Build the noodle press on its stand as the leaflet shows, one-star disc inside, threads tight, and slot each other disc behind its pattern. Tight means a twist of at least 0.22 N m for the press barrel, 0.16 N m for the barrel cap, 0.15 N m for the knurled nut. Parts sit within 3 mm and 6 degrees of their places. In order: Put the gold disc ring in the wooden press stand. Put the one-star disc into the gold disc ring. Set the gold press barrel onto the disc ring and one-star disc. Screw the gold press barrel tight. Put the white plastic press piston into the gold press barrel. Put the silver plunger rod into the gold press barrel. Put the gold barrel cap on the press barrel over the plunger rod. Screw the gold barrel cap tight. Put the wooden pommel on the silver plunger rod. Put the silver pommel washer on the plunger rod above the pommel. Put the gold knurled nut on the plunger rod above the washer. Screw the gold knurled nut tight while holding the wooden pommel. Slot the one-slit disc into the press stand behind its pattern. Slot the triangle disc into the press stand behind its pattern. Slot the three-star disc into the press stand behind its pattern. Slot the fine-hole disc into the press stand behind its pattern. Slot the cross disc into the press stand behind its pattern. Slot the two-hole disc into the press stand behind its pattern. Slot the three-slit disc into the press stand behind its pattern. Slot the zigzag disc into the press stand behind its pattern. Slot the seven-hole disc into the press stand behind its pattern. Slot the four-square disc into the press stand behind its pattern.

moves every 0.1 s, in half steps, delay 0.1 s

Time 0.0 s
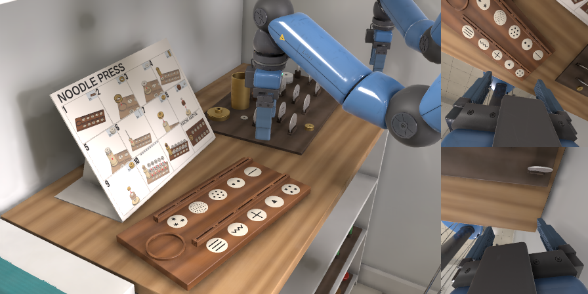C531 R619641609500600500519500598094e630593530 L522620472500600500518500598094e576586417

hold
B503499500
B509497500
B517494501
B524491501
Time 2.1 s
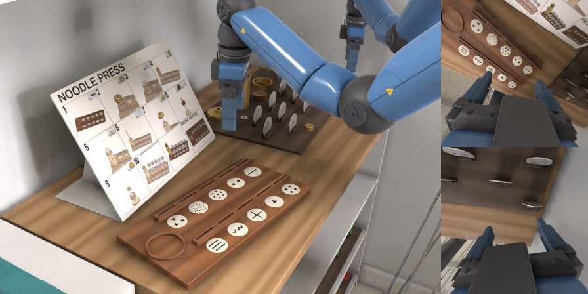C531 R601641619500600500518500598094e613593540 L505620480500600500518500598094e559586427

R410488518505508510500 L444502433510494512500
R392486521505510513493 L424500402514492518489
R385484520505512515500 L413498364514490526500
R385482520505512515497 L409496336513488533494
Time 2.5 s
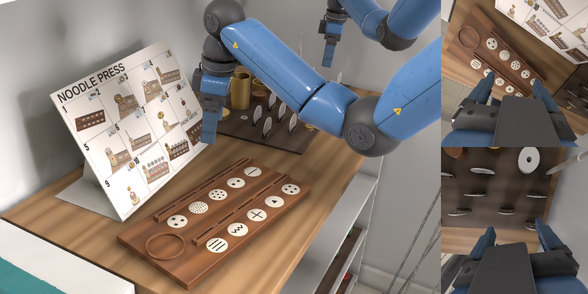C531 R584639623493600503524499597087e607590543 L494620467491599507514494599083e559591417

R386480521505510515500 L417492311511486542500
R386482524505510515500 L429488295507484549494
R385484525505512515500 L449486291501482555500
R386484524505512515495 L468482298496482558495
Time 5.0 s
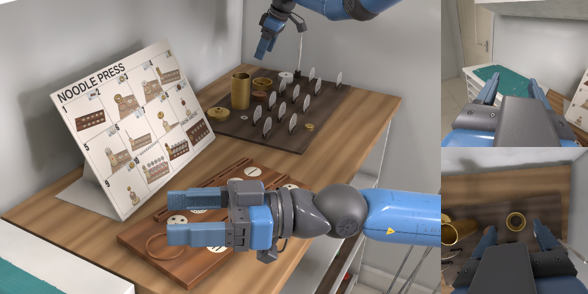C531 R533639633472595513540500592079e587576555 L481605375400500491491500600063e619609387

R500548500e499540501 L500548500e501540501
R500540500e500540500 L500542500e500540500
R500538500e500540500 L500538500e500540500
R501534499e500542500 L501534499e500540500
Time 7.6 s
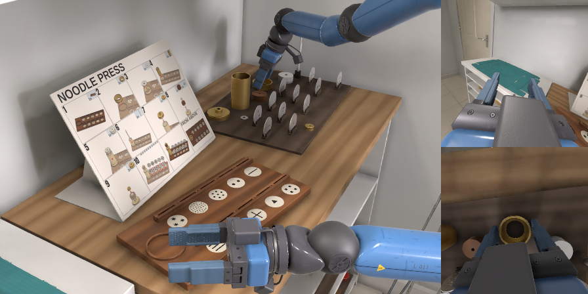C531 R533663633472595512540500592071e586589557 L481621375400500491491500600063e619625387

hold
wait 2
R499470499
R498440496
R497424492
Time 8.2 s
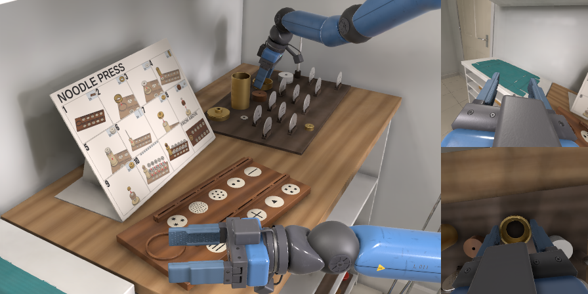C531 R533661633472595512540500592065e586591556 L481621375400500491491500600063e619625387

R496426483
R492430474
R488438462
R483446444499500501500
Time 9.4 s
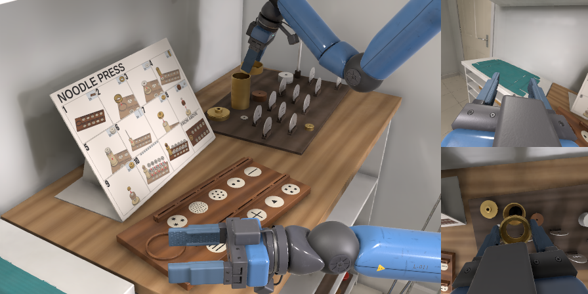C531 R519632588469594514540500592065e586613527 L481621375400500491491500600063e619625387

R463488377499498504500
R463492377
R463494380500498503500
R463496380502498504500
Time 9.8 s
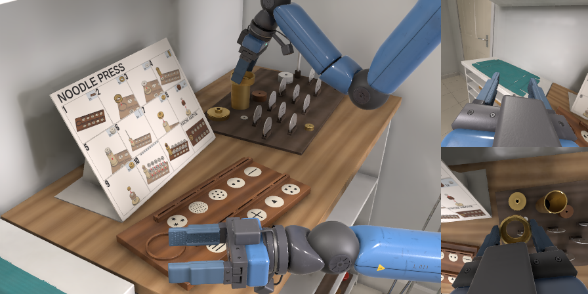C531 R511630561467593514540500592065e587618514 L481621375400500491491500600063e619625387

R464498379
R466500380500500503500
R466504383500498503500
R466506383500498503500
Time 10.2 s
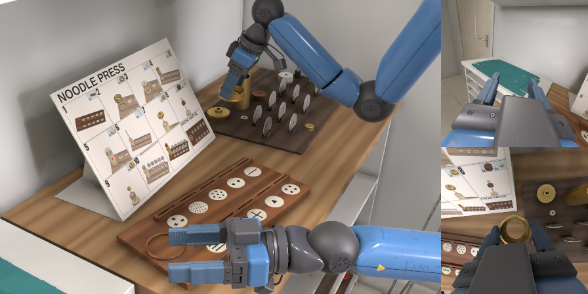C531 R504630535465592515539500592065e587620503 L481621375400500491491500600063e619625387

R465508381500498503500
R465512381500498503500
R466514383500500503500
R466516383500500503500
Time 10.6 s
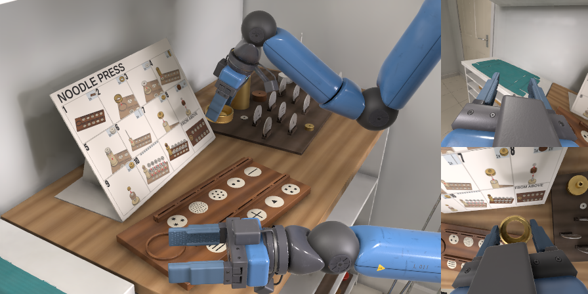C531 R496632509463592515538500592065e585620494 L481621375400500491491500600063e619625387

R466518383500498503500
R468520384500498503500
R468522384500498506500
R466522383
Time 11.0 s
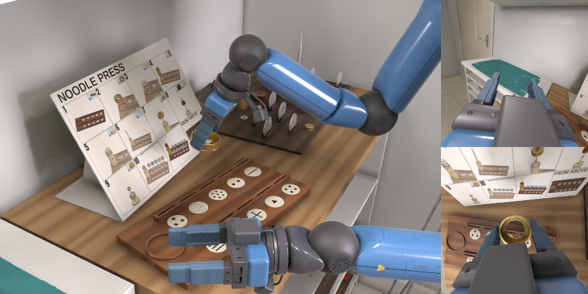C531 R489636486461591516538500592065e582618485 L481621375400500491491500600063e619625387

R466524383500498503500
R466524383500500503500
R466524383500500503500
R466524383500498503500
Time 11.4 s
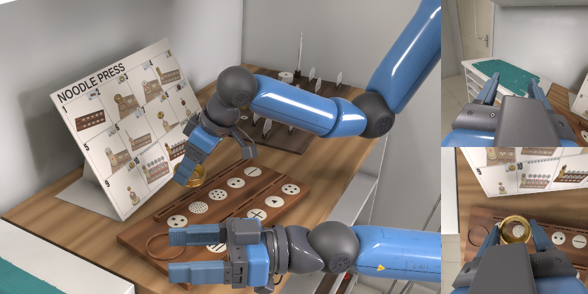C531 R481643457459590517538500593065e576614475 L481621375400500491491500600063e619625387

R468524387500498503500
R471530404500498503500
R478536426
R488540460
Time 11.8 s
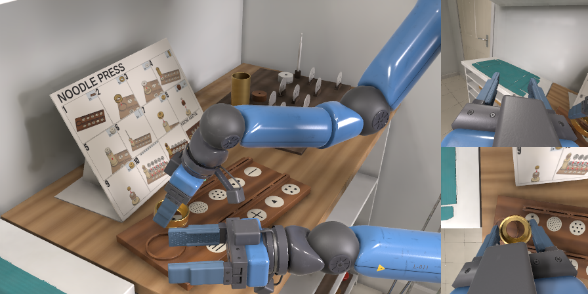C531 R474649433457589518537499593065e568605462 L481621375400500491491500600063e619625387

R495536487499500501500
R499522501
hold
hold
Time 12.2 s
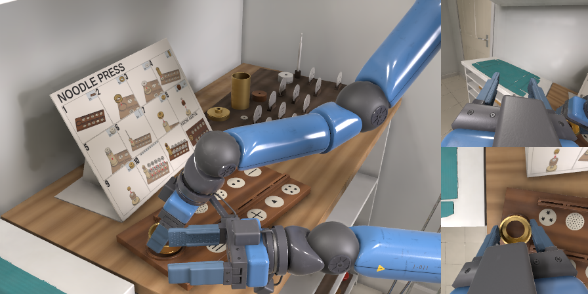C531 R472656427457588517537500593065e566602459 L481621375400500491491500600063e619625387

hold
hold
hold
hold
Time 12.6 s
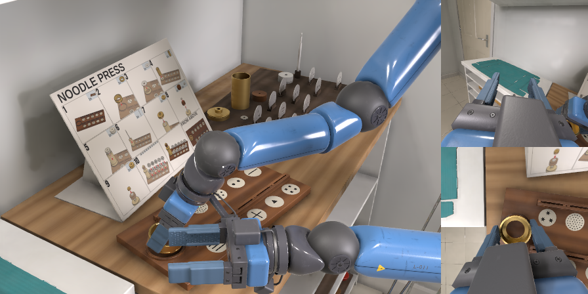C531 R472656428457588517537500593065e566602459 L481621375400500491491500600063e619625387

hold
R500502500
R499508501
R500508500
R501506499499500499500
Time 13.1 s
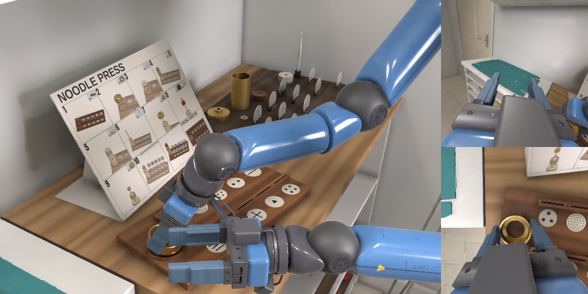C531 R472658428457588517537500593065e566602459 L481621375400500491491500600063e619625387

R504506498497500494500
R504506498497500492500
R503504500497500489500
R503504500495500487500
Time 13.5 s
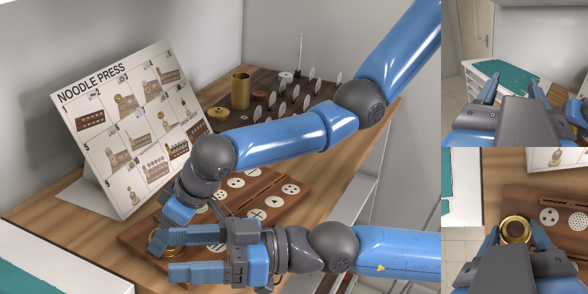C531 R472659428460590516537500593065e565601459 L481621375400500491491500600063e619625387

R503504500495500487500
R503504500495500487500
R500504500495500490500
R499504501498500493514
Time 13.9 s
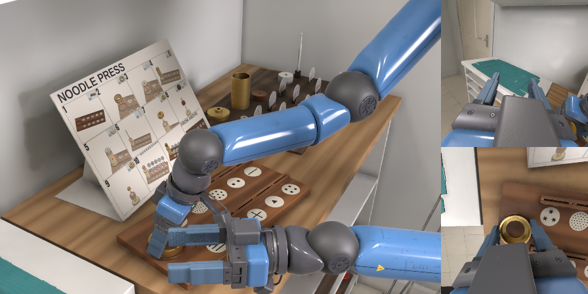C531 R472660428468594512537500593065e560597459 L481621375400500491491500600063e619625387

hold
R499502501
hold
hold
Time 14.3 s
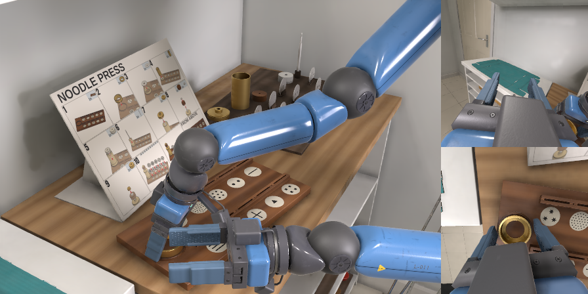C531 R472661428471595512537500593079e559595458 L481621375400500491491500600063e619625387

hold
hold
hold
R501472501
R502444504500498500500
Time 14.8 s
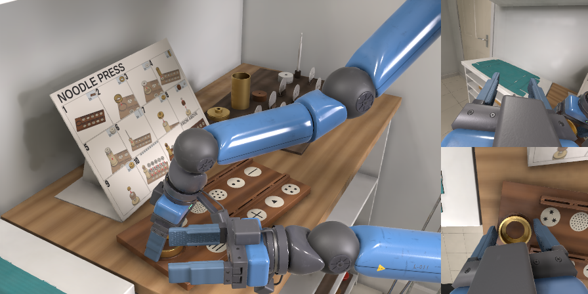C531 R472660428471595512537500593079e558595458 L481621375400500491491500600063e619625387

R505436513500496497500
R510442525500496497496
R516450542503492497500
R525460558504488496493
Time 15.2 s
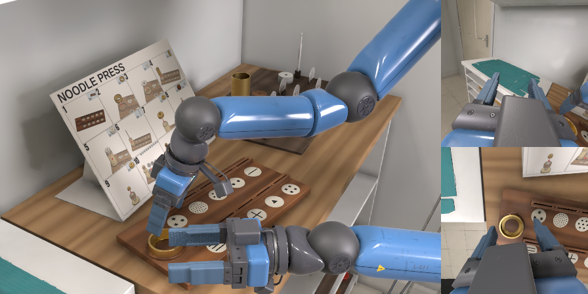C531 R473647432472595511534500594079e560598461 L481621375400500491491500600063e619625387

R534474582503482494500
R540488601504478493493
R545498611507478493500
R546502612505476491496
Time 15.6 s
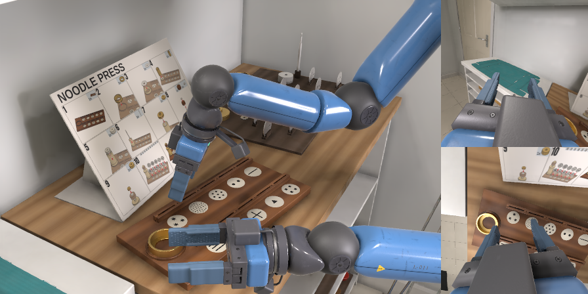C531 R479642448474596509522497597068e567607470 L481621375400500491491500600063e619625387

R546502612505476491500
R545502614505476491496
R545502614505476491500
R546502612504476493496
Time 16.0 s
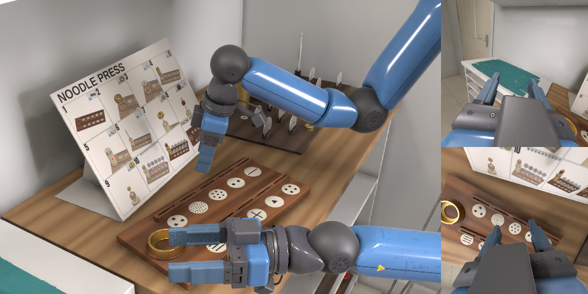C531 R491642475478597508502492600060e575615482 L481621375400500491491500600063e619625387

R548502614504476493500
R547502615504474493496
R545502614504474493500
R546500612504476493496
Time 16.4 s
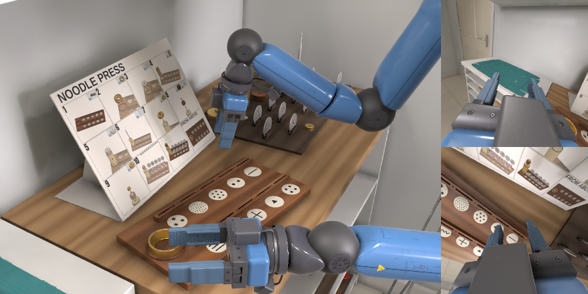C531 R501642500481598506482490598052e583619492 L481621375400500491491500600063e619625387

R544500613506476497500
R544500613507476501496
R545500614507476501500
R545500614506476497496
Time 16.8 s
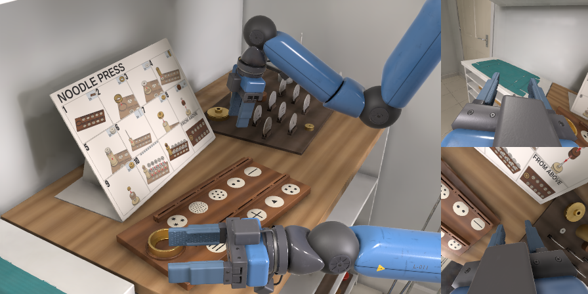C531 R511642525481598506464487592044e589621500 L481621375400500491491500600063e619625387

R545500614507476495500
R544500613508476497496
R544500613508476494500
R545500614507476493496
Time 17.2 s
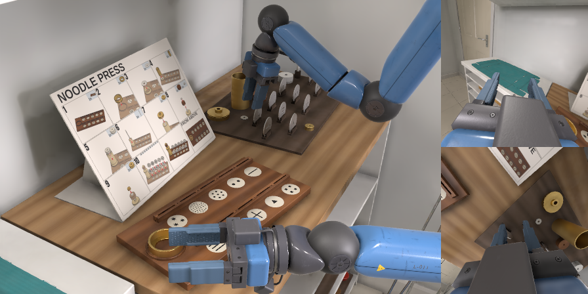C531 R521642550483598507447485583036e592621507 L481621375400500491491500600063e619625387

R546498612505476491500
R546500612504476490496
R545500614502476489500
R546500612499476489496
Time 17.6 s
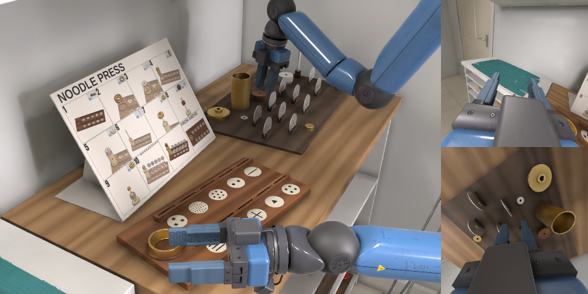C531 R531642574488599507431487572028e591618518 L481621375400500491491500600063e619625387

R548498611495476487500
R548498611494476486496
R545498611495476487500
R542500608498476493500
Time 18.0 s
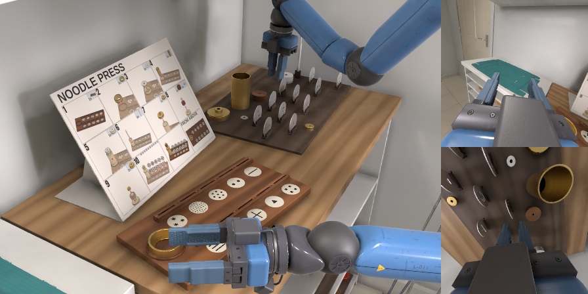C531 R540642596496600502420496560020e588610534 L481621375400500491491500600063e619625387

R537510590501480496500
R527522568501484496500
R515530538
R504532514501498501497
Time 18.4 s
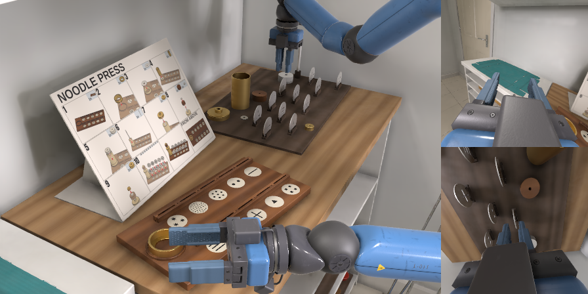C531 R549646617500600499411501546020e588600547 L481621375400500491491500600063e619625387

R499522501501500501500
R499508499
hold
hold
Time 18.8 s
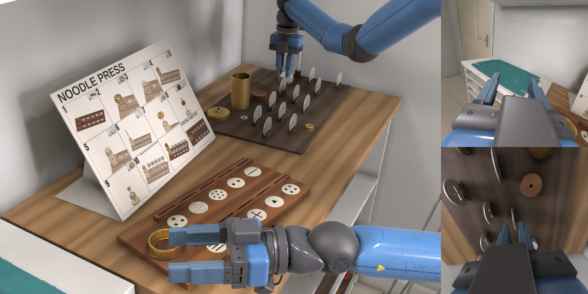C531 R549650617500600500411500546017e588600548 L481621375400500491491500600063e619625387

hold
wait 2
R500510500
R501520499
R501524499
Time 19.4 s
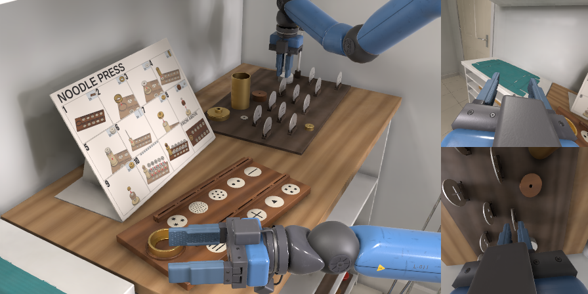C531 R549650617500600500411500546017e588600548 L481621375400500491491500600063e619625387

R501520499500500500483
R500512500
hold
hold
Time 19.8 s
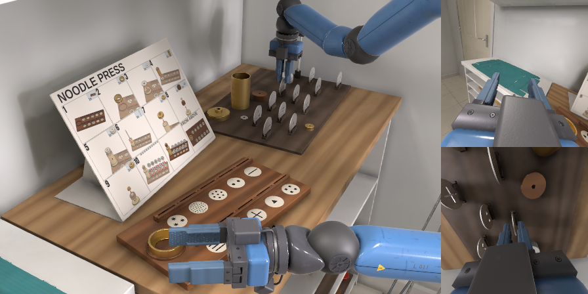C531 R549655617500600500411500546017e588600547 L481621375400500491491500600063e619625387

hold
hold
hold
hold
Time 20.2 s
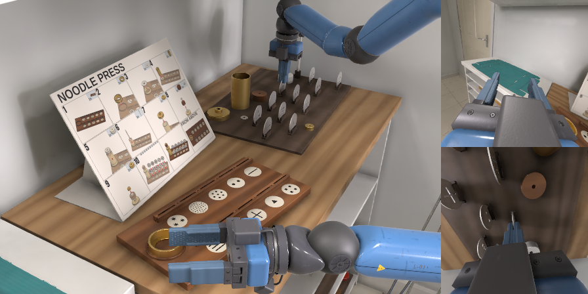C531 R549655617500600500411500546001e588600547 L481621375400500491491500600063e619625387

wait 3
R499498501
hold
hold
R500474500
R499452499
R495444493500502500500
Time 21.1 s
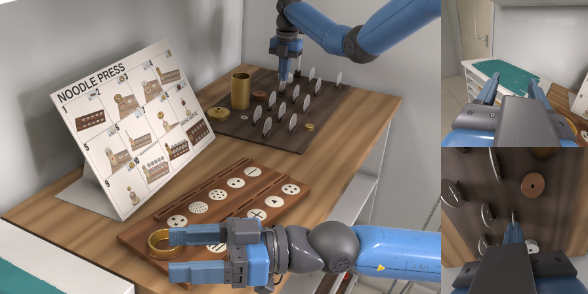C531 R549651617500600500411500546001e588600548 L481621375400500491491500600063e619625387

R489448482499506501500
R475460453496516507500
R459474423495528512500
R446486402497536516500
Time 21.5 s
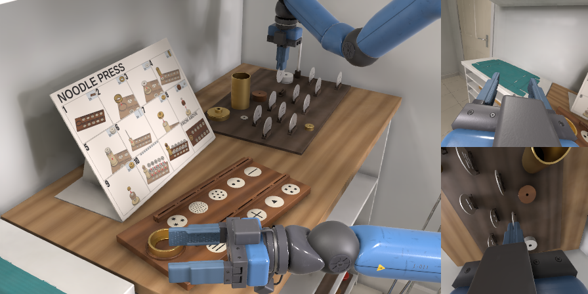C531 R545642610496600499415498553001e587601546 L481621375400500491491500600063e619625387

R441492392497538519500
R439494388492538520500
R439494388487540518500
R439496388484540515500
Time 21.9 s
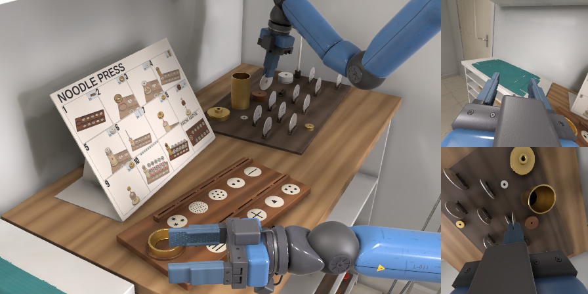C531 R532639587482598498435490575001e589611532 L481621375400500491491500600063e619625387

R441496387481538512500
R442496385476538508500
R445496385475538504500
R445496385476538505500
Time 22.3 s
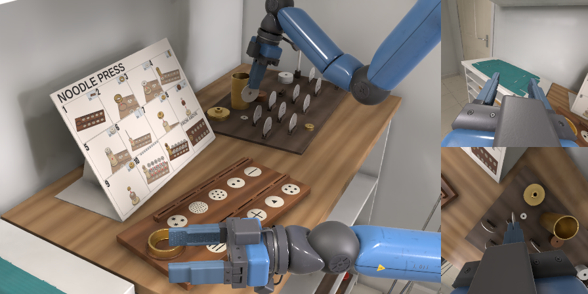C531 R519638562473596491460498592001e589616520 L481621375400500491491500600063e619625387

R446498386479538508500
R449500386478536510500
R451500385478536510500
R452502383478536510500
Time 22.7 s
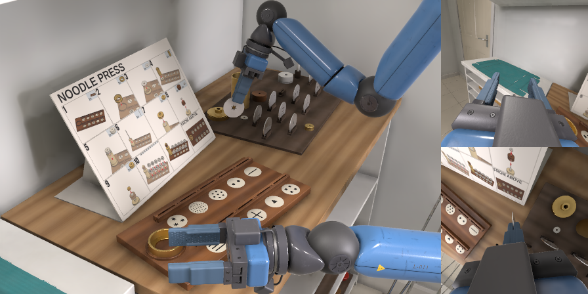C531 R508638537464592484487512598001e589620511 L481621375400500491491500600063e619625387

R453504382475536510500
R458504383474536508500
R460506383475534507500
R462508381475534507500
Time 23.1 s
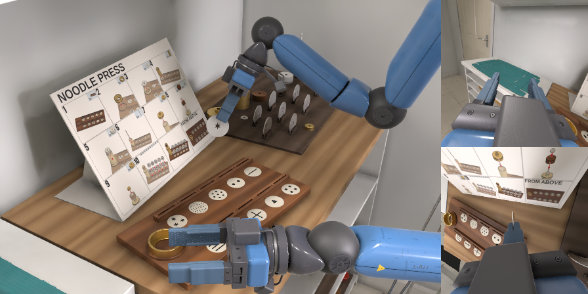C531 R499639515455587480509527596001e593622501 L481621375400500491491500600063e619625387

R462508381472534507500
R465508381471532508500
R467510381472532507500
R469512380471532506500
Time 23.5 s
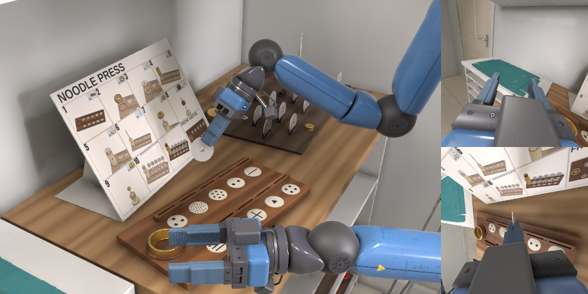C531 R491641489446581476531545584001e596624494 L481621375400500491491500600063e619625387

R470514378468530506500
R472514380468528506500
R470514381466528504500
R469512380466528504500
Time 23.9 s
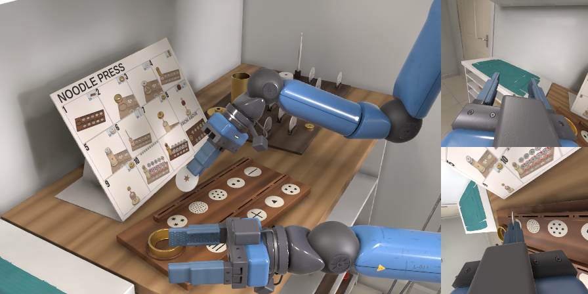C531 R483644460436571472547565559001e597624488 L481621375400500491491500600063e619625387

R470512381466528504500
R473512389468524503500
R478512405473520503500
R484516437482512502500
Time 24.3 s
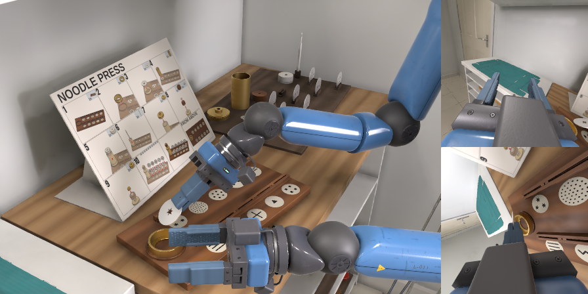C531 R477647435429563469555578532001e594623482 L481621375400500491491500600063e619625387

R493524469490506502500
R498516490
hold
hold
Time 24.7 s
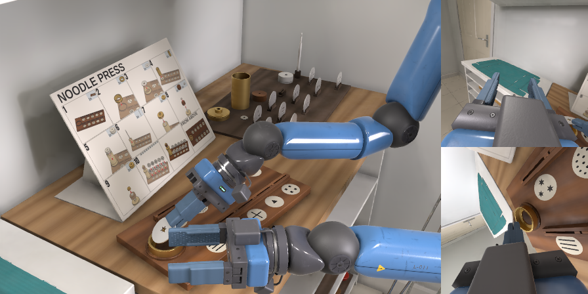C531 R476650428427560468555580524001e592622479 L481621375400500491491500600063e619625387

R500500500
hold
hold
hold
R500508500
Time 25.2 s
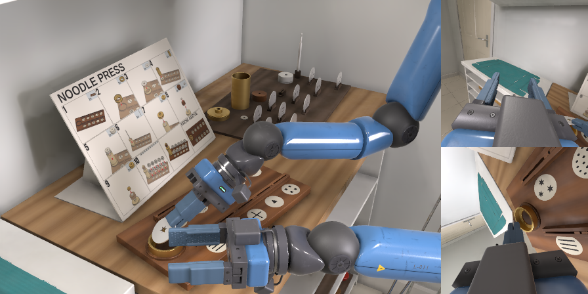C531 R476650428427560468555580524001e592622479 L481621375400500491491500600063e619625387

R500518500
R499520499
R499516499
R499512499
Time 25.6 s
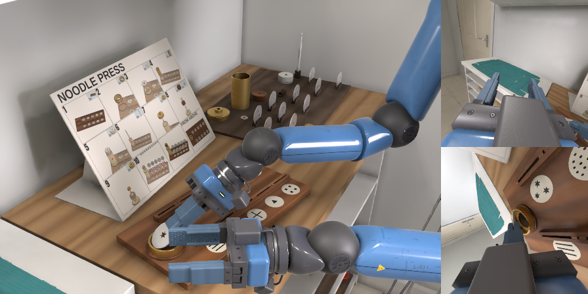C531 R475654428427560468555580524001e592622479 L481621375400500491491500600063e619625387

R497510497500500500512
hold
hold
hold
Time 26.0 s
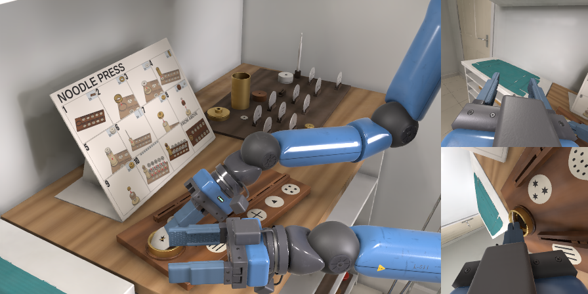C531 R475655428427560468555580524006e591621479 L481621375400500491491500600063e619625387

hold
hold
R501500501500500497500
R501502501505500486500
R500502500511500473500
